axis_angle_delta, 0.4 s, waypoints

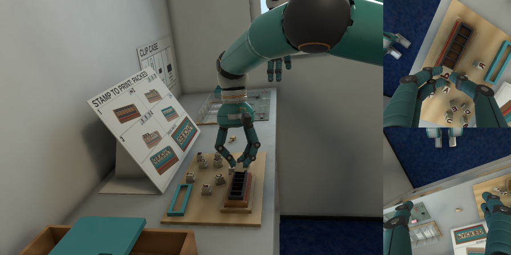R 480 0 222, 0 0 -100, 0 100 0, 126, tips 0 -75 146, 12 74 147, -12 74 147. L 508 314 73, -2 16 -99, 76 64 9, 8, tips 0 13 145, 12 -16 147, -12 -9 144. Camera 193 975 446, 51 -78 -35, -86 -50 -15

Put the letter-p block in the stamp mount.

right position: 0.0 0.0 0.0
left position: 0.1 0.0 -0.4; rotation: 0.83 0.55 0.08 0.7; gripper: 0.0; thumb: 0.0 -0.5 -0.3; index: 0.0 0.9 -0.3; middle: 0.0 0.0 0.0
